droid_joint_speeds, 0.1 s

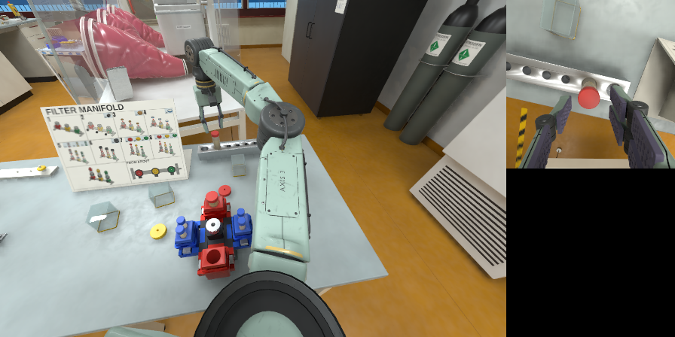R joints 1 103 -83 54 97 -104 20, 804 292 161, -2 0 -100, -57 82 1, 48. Torso joints 617. Base. Head 11 46. Camera 235 16 548, 68 14 -72, 20 -98 0

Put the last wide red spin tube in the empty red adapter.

[0.01, -0.01, 0.00, 0.01, -0.01, 0.01, 0.00, 0.60, 0.000, 0.000, 0.000, 0.00, 0.00, 0.00]
